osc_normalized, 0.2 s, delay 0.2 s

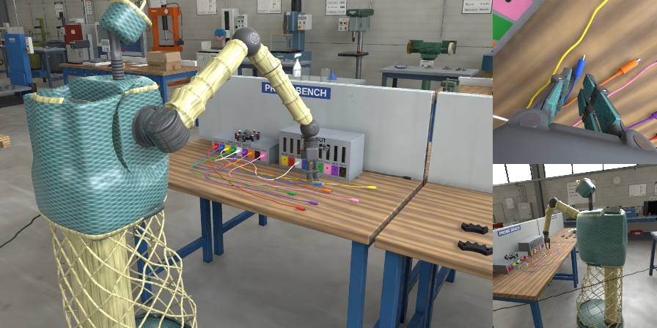R 770 -398 45, 4 -7 -100, -79 -61 1, 24. Base. Camera -949 -1403 774, 73 60 -32, 63 -78 -2

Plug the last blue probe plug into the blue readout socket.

[-0.001, 0.000, -0.049, -0.004, -0.003, -0.008, 0.57, 0.000, 0.000, 0.000]
